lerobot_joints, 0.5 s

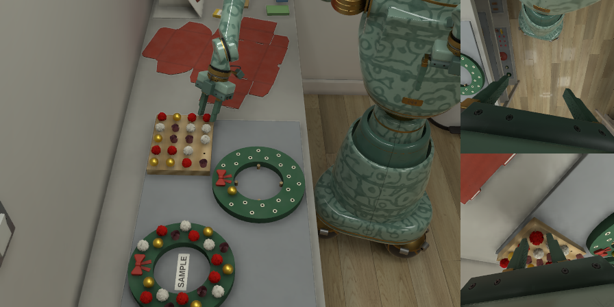R joints 84 109 -107 113 74 -42 51, 339 -588 56, 40 -16 -90, 38 92 0, 37. L joints 132 19 -94 118 150 -100 126, 348 28 311, 0 0 -100, 0 100 0, 110. Torso joints 259. Base. Camera 1392 -209 1105, -65 -19 -74, -28 96 0
{"right_j1.pos": 84.2, "right_j2.pos": 109.3, "right_j3.pos": -106.6, "right_j4.pos": 112.6, "right_j5.pos": 74.0, "right_j6.pos": -42.4, "right_j7.pos": 51.3, "right_grip.pos": 34, "left_j1.pos": 132.0, "left_j2.pos": 19.2, "left_j3.pos": -93.7, "left_j4.pos": 117.8, "left_j5.pos": 149.7, "left_j6.pos": -99.6, "left_j7.pos": 126.4, "left_grip.pos": 100, "t1.pos": 258.9, "forward.pos": 0.0, "left.pos": 0.0, "turn_left.pos": 0.0}

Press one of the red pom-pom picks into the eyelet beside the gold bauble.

{"right_j1.pos": 84.1, "right_j2.pos": 108.9, "right_j3.pos": -107.3, "right_j4.pos": 112.1, "right_j5.pos": 73.2, "right_j6.pos": -41.5, "right_j7.pos": 51.5, "right_grip.pos": 28, "left_j1.pos": 132.0, "left_j2.pos": 19.2, "left_j3.pos": -93.7, "left_j4.pos": 117.8, "left_j5.pos": 149.7, "left_j6.pos": -99.6, "left_j7.pos": 126.4, "left_grip.pos": 100, "t1.pos": 258.9, "forward.pos": 0.1, "left.pos": 0.1, "turn_left.pos": 0.0}
